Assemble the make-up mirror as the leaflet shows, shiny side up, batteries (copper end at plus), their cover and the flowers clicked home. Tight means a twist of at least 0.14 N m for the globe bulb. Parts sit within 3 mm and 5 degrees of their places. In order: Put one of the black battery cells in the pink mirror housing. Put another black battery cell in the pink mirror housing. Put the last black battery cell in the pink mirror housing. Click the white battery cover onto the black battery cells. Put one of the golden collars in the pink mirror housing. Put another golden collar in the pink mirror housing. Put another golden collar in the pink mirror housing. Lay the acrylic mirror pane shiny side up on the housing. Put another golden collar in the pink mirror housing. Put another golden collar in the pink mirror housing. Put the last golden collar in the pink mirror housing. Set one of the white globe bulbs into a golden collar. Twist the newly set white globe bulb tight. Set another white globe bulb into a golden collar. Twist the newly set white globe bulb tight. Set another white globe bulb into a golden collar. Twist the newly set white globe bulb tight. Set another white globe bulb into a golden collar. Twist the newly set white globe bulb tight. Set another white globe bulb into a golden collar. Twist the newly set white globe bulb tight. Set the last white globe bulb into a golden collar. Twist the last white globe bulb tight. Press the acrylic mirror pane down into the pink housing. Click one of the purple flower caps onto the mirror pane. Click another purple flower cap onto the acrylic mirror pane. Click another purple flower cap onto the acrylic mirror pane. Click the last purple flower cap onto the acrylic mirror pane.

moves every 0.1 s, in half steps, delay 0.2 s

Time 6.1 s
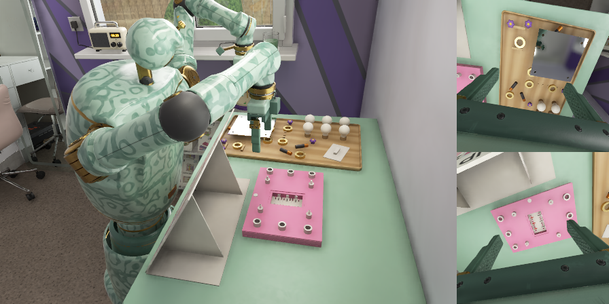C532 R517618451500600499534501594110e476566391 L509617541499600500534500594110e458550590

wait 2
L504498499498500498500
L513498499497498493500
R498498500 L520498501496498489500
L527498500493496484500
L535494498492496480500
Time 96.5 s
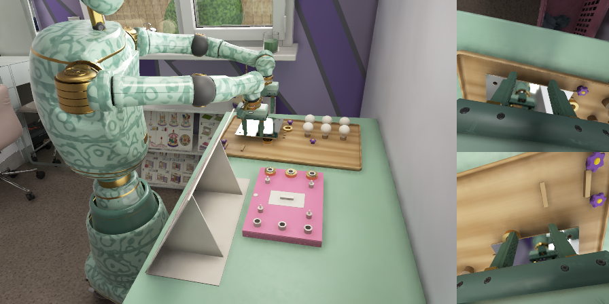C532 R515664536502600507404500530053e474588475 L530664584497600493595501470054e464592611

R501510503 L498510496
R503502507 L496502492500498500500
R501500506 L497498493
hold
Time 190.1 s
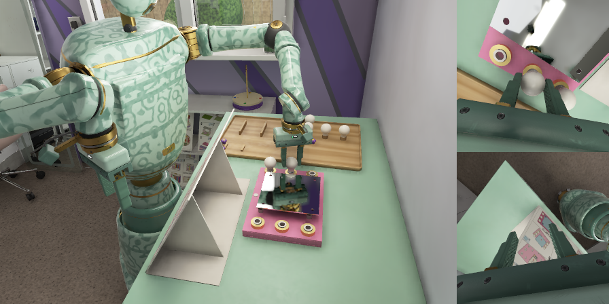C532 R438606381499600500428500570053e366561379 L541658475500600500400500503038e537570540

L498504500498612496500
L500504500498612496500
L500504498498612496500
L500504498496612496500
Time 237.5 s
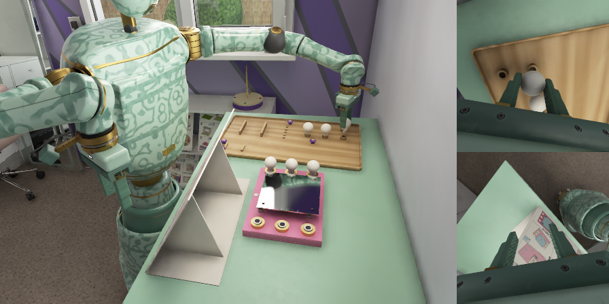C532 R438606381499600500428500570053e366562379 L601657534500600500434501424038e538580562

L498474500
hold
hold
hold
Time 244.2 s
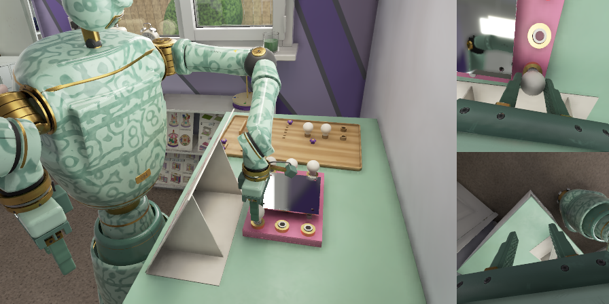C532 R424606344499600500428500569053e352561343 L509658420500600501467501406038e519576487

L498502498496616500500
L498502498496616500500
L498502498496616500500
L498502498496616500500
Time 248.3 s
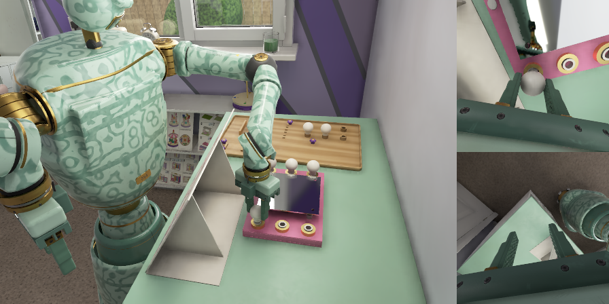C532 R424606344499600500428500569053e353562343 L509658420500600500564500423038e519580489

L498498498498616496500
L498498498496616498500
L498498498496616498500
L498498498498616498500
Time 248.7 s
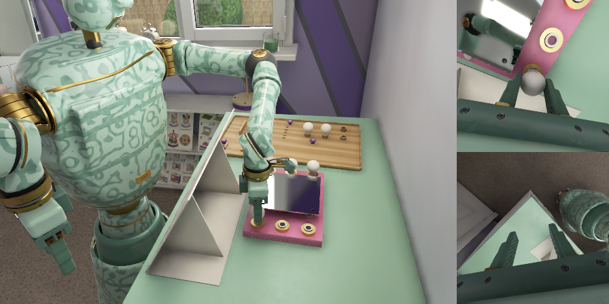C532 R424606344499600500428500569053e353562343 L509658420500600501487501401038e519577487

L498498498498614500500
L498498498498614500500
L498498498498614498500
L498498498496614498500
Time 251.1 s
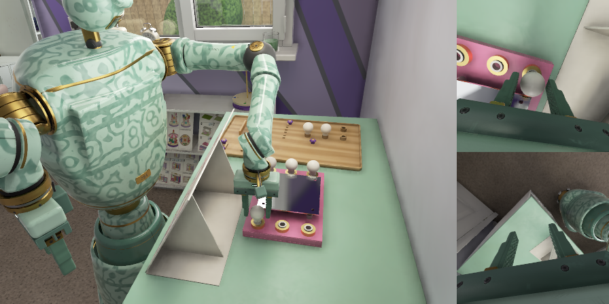C532 R424606344499600500428500569053e352562343 L509658420500600500402500521047e518571485

L500500500502384502500
L500500502502386500500
L500498502500386500500
L500498502500386502500
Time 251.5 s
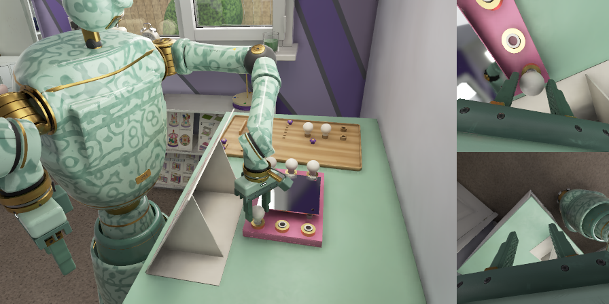C532 R424606344499600500428500569053e352562343 L509658420499600500425500434047e518574486

L500500502500386502500
L498500500502386502500
L498498500502384502500
L500500502502386502500
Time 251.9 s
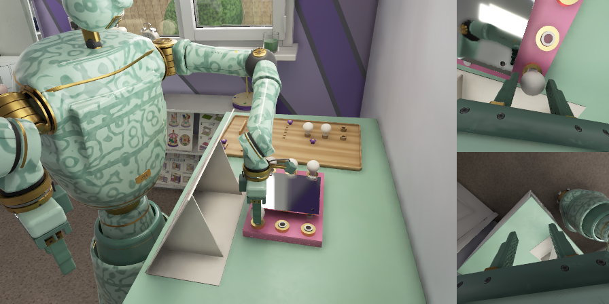C532 R424606344499600500428500569053e352562343 L509658420500600500498500400047e519577488

L502500502500398500500
L500500502500418500500
L498498500500446502486
L498498500500474502500
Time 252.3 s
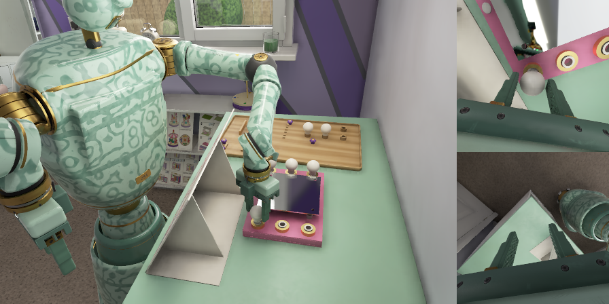C532 R424606344499600500428500569053e352562343 L509658420500600500565500424047e519581489

L500500500500494500500
hold
hold
hold
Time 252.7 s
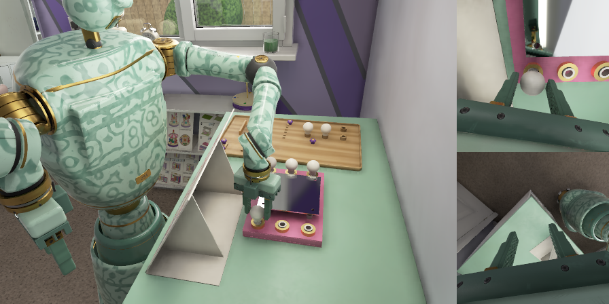C532 R424606344499600500428500569053e352562343 L509658420500600500586500450047e519582490

hold
hold
L500498500500514500500
L500498500500538500500
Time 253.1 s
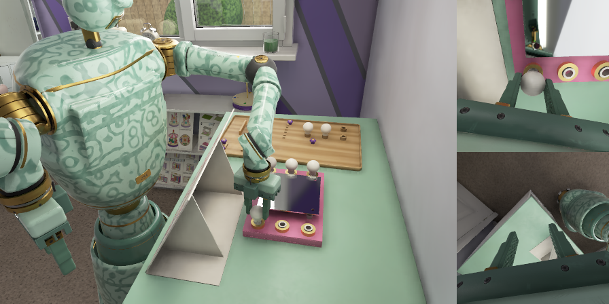C532 R424606344499600500428500569053e352562343 L509658420500600500586500449038e519582490

L500498500500566498500
L498498500498592498500
L498498500498608498500
L498498500498614498500
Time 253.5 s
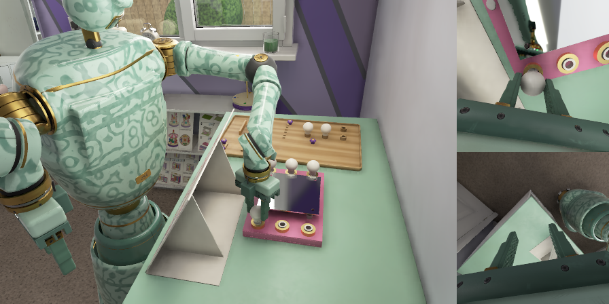C532 R424606344499600500428500569053e353562343 L509658420500600500570500429038e519581489

L498498500498614498500
L498498498496616498500
L498498498496616498500e498478494
L498498498496616498500
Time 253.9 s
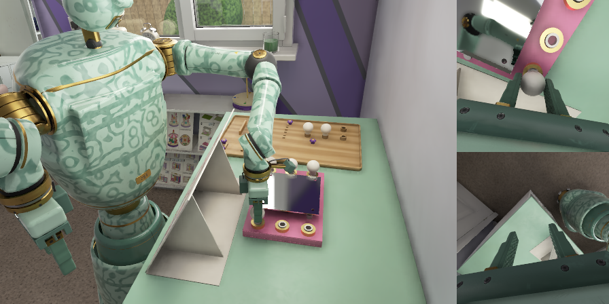C532 R424606344499600500428500569053e353562343 L509658420500600501487501401038e519578487

L498498498496614498500
L498498500496614498500
L498498498498616500500
L498498498498614500500
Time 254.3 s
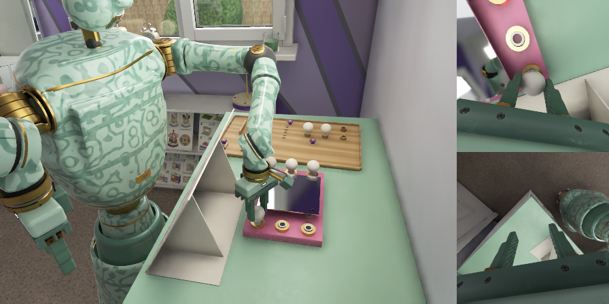C532 R424606344499600500428500569053e353561343 L509659420500600501418501443038e518574486

L498498498498614498500
L498498498498614498500
L498498498498604498500
L498498498498584498500
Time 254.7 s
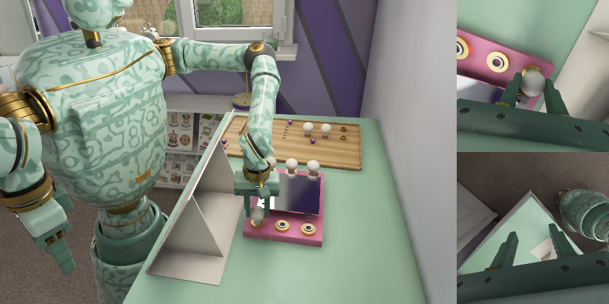C532 R424606345499600500428500569053e353561343 L509659420500600501403500523038e518571485

L498496498498554498500
L498496498498526498500
hold
hold
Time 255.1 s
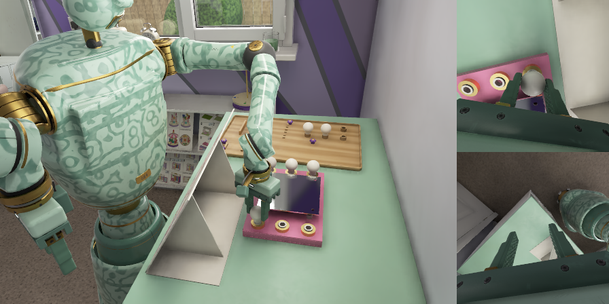C532 R424606344499600500428500569053e352561343 L509659420499600501427499568038e517570484

L498498500500500500500
hold
hold
hold
L500498500500500500500
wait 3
L498498500500500500510
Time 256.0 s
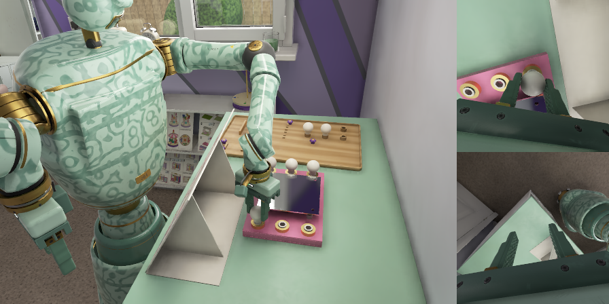C532 R424606344499600500428500569053e352561343 L509659420499600501429499570038e517570484

L498498500498498500509
L498496500
L500496500498498498500
hold
L500500500500484500500
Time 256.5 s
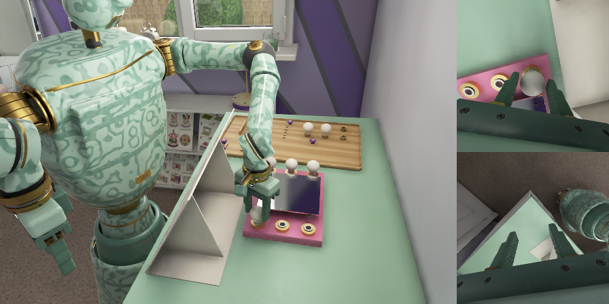C532 R424606344499600500428500569053e352561343 L509658420499600500428499570047e518570485

L500500502500460502500
L500498502500430502500
L500498502502404502500
L498500500502390502500
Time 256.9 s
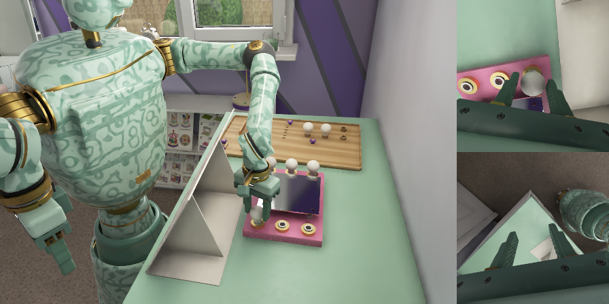C532 R424606344499600500428500569053e352561343 L509658420500600500423500563047e518570485

L498500500502386502500
L500500500500386502500
L500498500500386500500
L500498502502386500500
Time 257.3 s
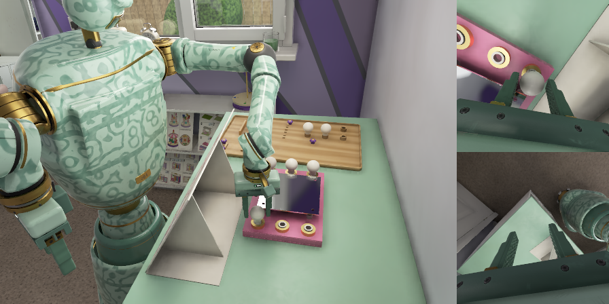C532 R424606344499600500428500569053e352561343 L509658420499600500401499488047e518572486

L500500502502386502500
L500500502500386502500
L500500502500386502500
L500500500502386502500
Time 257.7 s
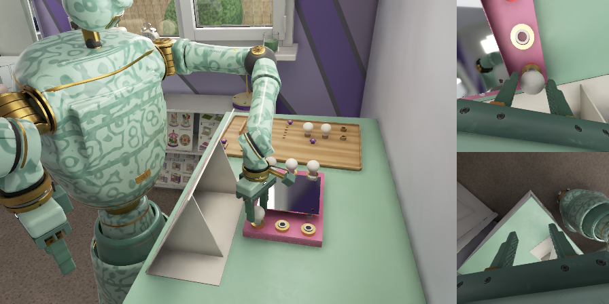C532 R424606344499600500428500569053e352561343 L509658420500600500442500419047e519575487

L500498500502384502500
L498498500502386502500
L500498502500386502500
L500500502500400500500
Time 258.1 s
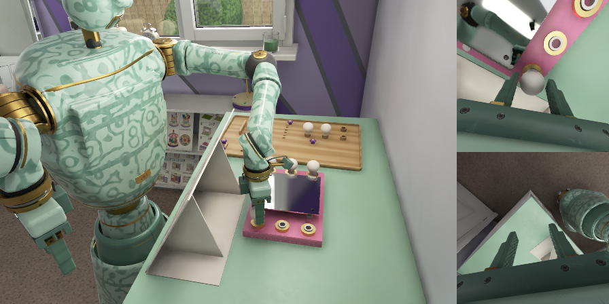C532 R424606344499600500428500569053e352561343 L509658420500600500522500402047e519579488

L500500502500420500487
L498500500502450502500
L500500500500478500500
L500500500500494500500
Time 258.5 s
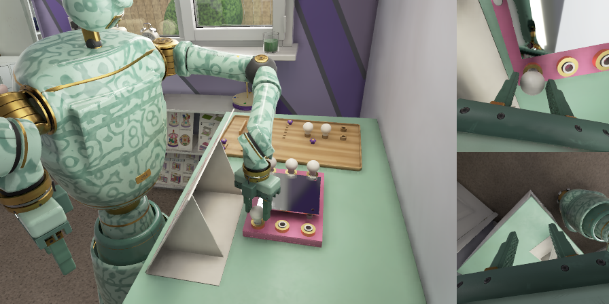C532 R424606344499600500428500569053e352561343 L509658420500600500577500436047e519582490

L500500500500500500495
L500500500500516500500
L500500500500542500500
L500500500500570500500
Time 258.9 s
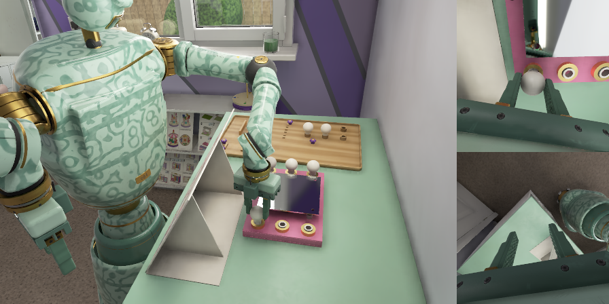C532 R424606344499600500428500569053e352561343 L509658420500600500586500450038e519583490

L498500500498594498500
L498500500498610498500
L498498500498614498500
L498498500498616498500
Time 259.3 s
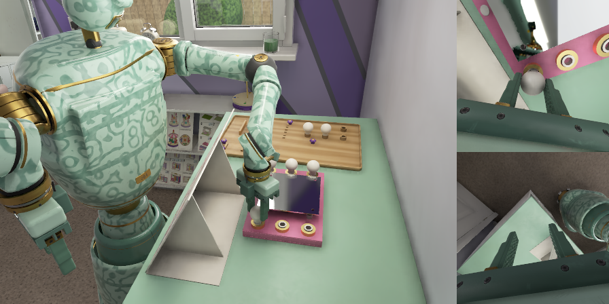C532 R424606344499600500428500569053e352561343 L509658420500600500554500416038e519581489

L498498500498614498500
L498498500498614498500e498478492
L498498500496614498500
L498498500496614498500
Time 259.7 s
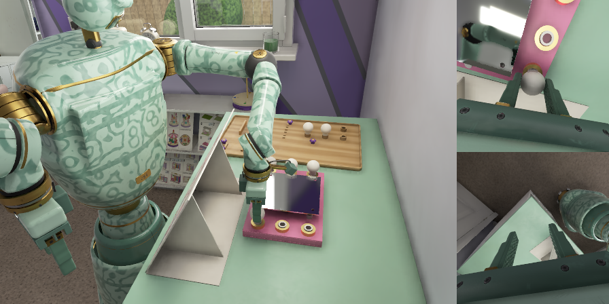C532 R424606344499600500428500569053e352562343 L509658420500600501474501403038e519577487

L498498500498614498500
L498498500498614500500
L498498500498614500500
L498498500498616498500
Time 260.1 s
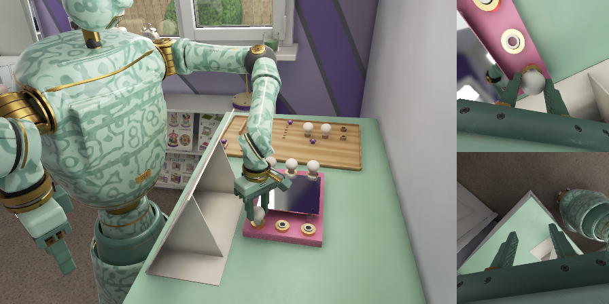C532 R424606344499600500428500569053e353562343 L509659420500600500411500454038e518573486

L498498500498616498500
L498498500498602498500
L498498500498580496500
L498498500498552496500
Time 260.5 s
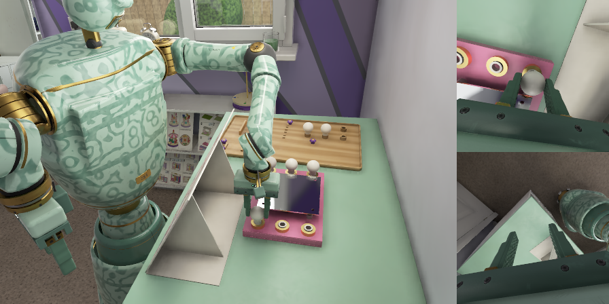C532 R424606344499600500428500569053e352562343 L509659420499600500406499535038e518571485

hold
hold
L498498500498500500510
L498496500500500500509
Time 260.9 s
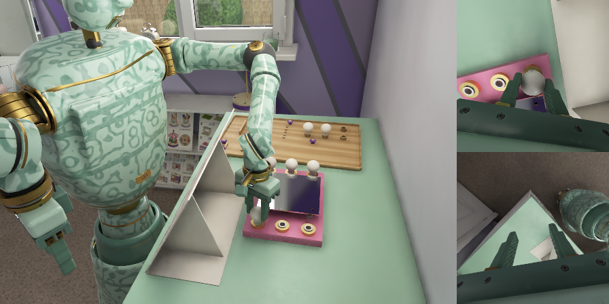C532 R424606344499600500428500569053e353562343 L509659420500600500428499569038e518570485

L500496500
L502498500500484498500
L502500500500458500500
L500498502500430500500
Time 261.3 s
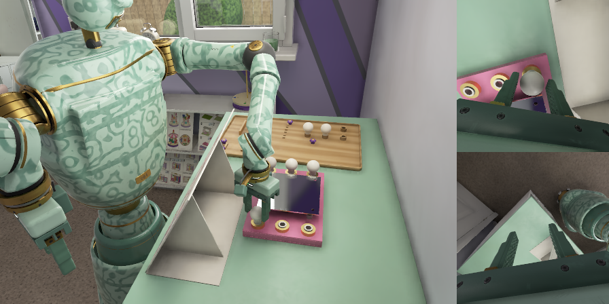C532 R424606344499600500428500569053e352562343 L509658420499600501428499569047e518570484

L500498502500404500500
L500498500500390502500
L498500500500386502500
L500500500502384502500
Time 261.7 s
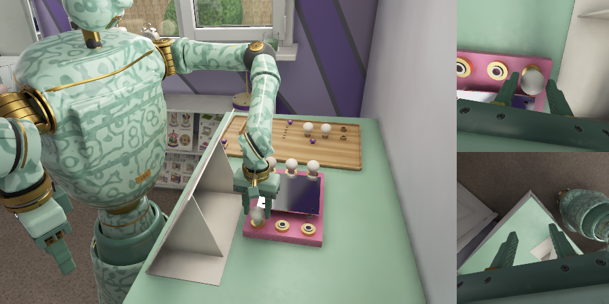C532 R424606344499600500428500569053e352562343 L509658420500600500408500539047e518571485

L500500502502386502500
L500500502500386502500
L498498502500386500500
L500498500502386500500e500506502
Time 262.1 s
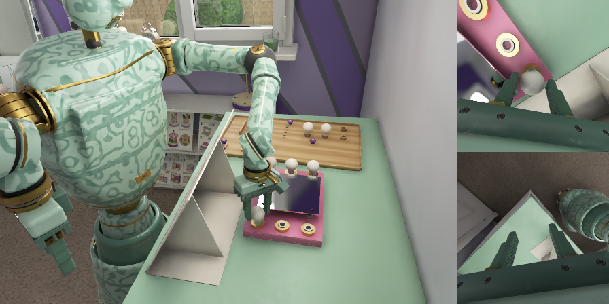C532 R424606344499600500428500569053e352562343 L509658420500600500414500449047e519574486

L500500500502384502500
L500500500500384502500
L500500502500386502500
L500500502500386502500
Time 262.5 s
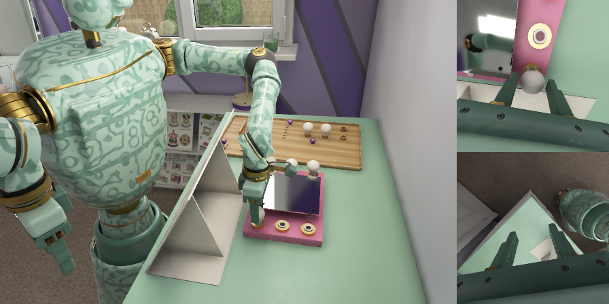C532 R424606344499600500428500569053e352561343 L509658420500600500470500405047e519576487

L500498502502386502500
L500498500502400502500
L498500500500420502486
L500500502500448500500
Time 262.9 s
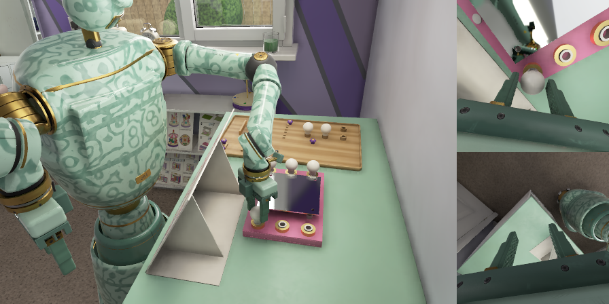C532 R424606344499600500428500569053e352562343 L509658420500600500550500414047e519580489

hold
hold
hold
L500500500500514500500
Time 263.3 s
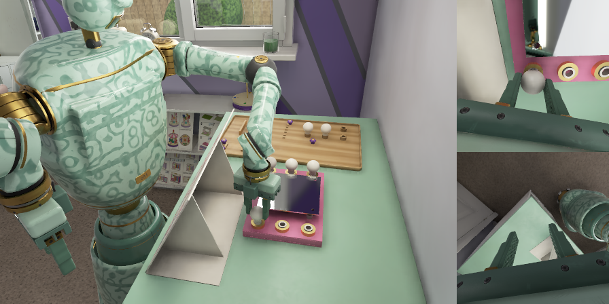C532 R424606344499600500428500569053e352561343 L509658420500600500586500449038e519583490

L500500500500534500500
L500500500500560498500
L500500500500584498500
L500500500498598498500
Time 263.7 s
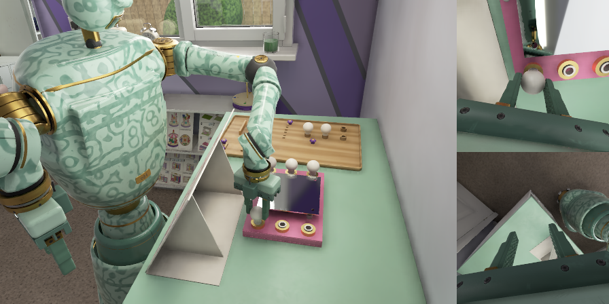C532 R424606344499600500428500569053e352561343 L509658420500600500580500440038e519582489

L500500500498602498500
L500500500498604498500
L500498500498604496500
L500498500496604496500
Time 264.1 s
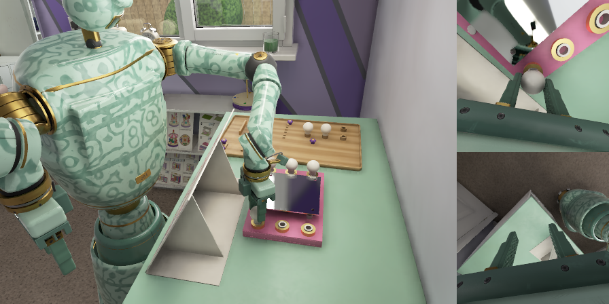C532 R424606344499600500428500569053e353561343 L509658420499600501526501404038e519579488

L500498500496604498500
L500498498498604500500
L498498498498602500500e498482494
L498498498496590500500
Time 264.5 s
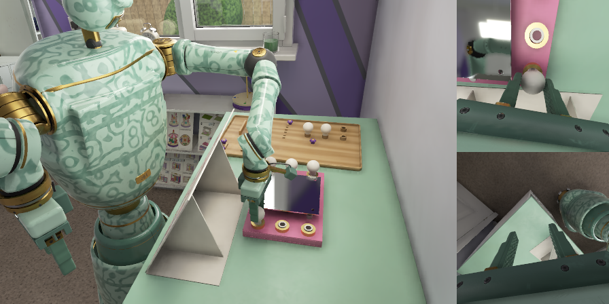C532 R424606344499600500428500569053e352562343 L509658420500600501461501408038e519576487

L498498498496570500500
L498498498498544500500
hold
hold
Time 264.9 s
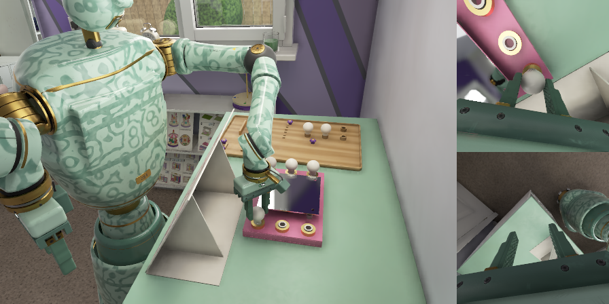C532 R424606344499600500428500569053e353562343 L509659420500600501409500458038e518573486

L498498498498502500500
L498498498498512500500
L498498498498522500500
L498498498500526500500
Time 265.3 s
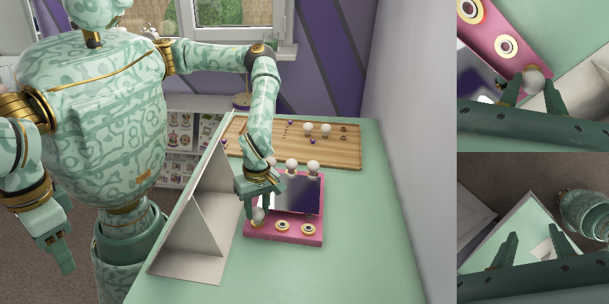C532 R424606345499600500428500569053e353562343 L509659420500600501406500465038e518573486

L498498498500528500500
L498498498498528500500
L498498498498530500500
L498498498498530500500
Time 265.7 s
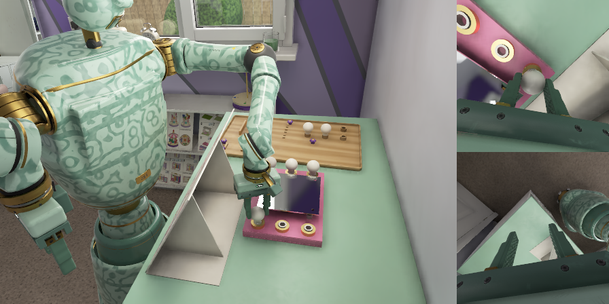C532 R424606345499600500428500569053e352562343 L509659420500600501402500479038e518572486

L500498500500494500500
hold
hold
hold
